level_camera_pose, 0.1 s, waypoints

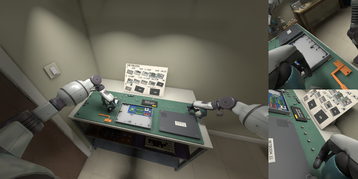R 481 670 465, -7 100 -3, -58 -1 81, 10, tips 24 37 133, 26 80 135, 9 54 93. L -210 660 531, -1 100 -7, -92 2 39, 21, tips 24 -30 133, 25 -87 135, 9 -54 93. Base. Head 13 41. Camera 722, 0 65 76, 100 0 0
R620668366493600497442499581010t500500500i500500500m500500500 L448665383499600493408502539021t500500500i500500500m500500500 B500500500 E500500

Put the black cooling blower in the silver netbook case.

R620668367493600497442498581011m500501498 L447666385496600493423502564031t500508503i499493502 B500501500
